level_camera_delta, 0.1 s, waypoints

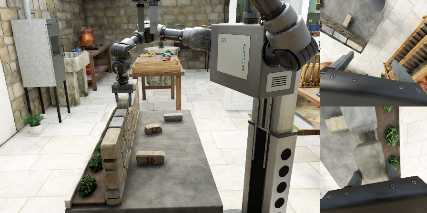R -209 444 1369, 0 100 2, -100 0 -1, 56. L -41 31 835, 0 100 0, 35 0 -94, 110. Base. Camera 702, -1 32 95, 100 3 0

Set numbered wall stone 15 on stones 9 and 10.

R501502495500500500488 L501500500500500500500 B500500500
